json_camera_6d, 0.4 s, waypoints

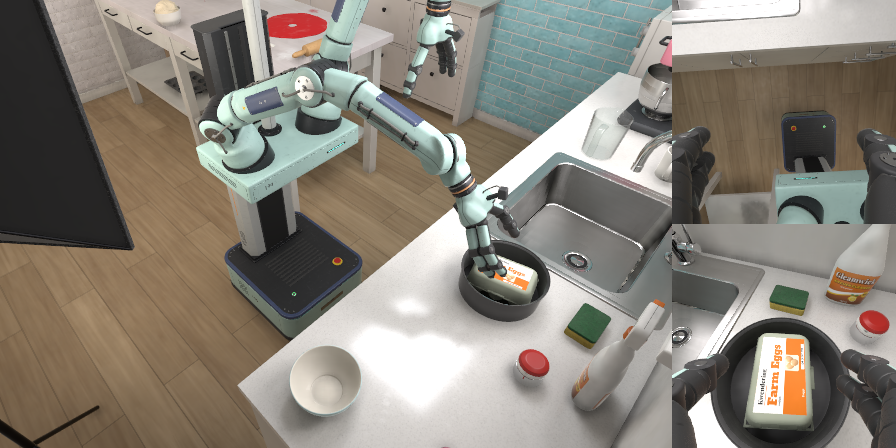R 399 60 1024, 59 77 25, -54 60 -59, 121, tips 0 -72 177, 15 72 178, -15 71 178. L 260 -406 1213, 2 71 70, -72 50 -49, 152, tips 0 92 177, 15 -91 178, -15 -91 178. Camera 911, -2 -71 -70
{"right": {"position": [0.399, 0.060, 1.024], "rotation": [0.606, -0.216, -0.765, -0.536, 0.600, -0.594], "gripper": 0.121, "thumb": [0.000, -0.072, 0.177], "index": [0.015, 0.072, 0.178], "middle": [-0.015, 0.071, 0.178]}, "left": {"position": [0.260, -0.406, 1.213], "rotation": [0.697, 0.491, -0.523, -0.717, 0.499, -0.487], "gripper": 0.152, "thumb": [0.000, 0.092, 0.177], "index": [0.015, -0.091, 0.178], "middle": [-0.015, -0.091, 0.178]}}

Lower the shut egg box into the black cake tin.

{"right": {"position": [0.363, 0.015, 1.011], "rotation": [0.610, -0.209, -0.764, -0.537, 0.599, -0.593], "gripper": 0.121, "thumb": [0.000, -0.072, 0.177], "index": [0.015, 0.071, 0.178], "middle": [-0.015, 0.071, 0.178]}, "left": {"position": [0.260, -0.406, 1.212], "rotation": [0.697, 0.490, -0.524, -0.717, 0.499, -0.487], "gripper": 0.152, "thumb": [0.000, 0.092, 0.177], "index": [0.015, -0.091, 0.178], "middle": [-0.015, -0.091, 0.178]}}
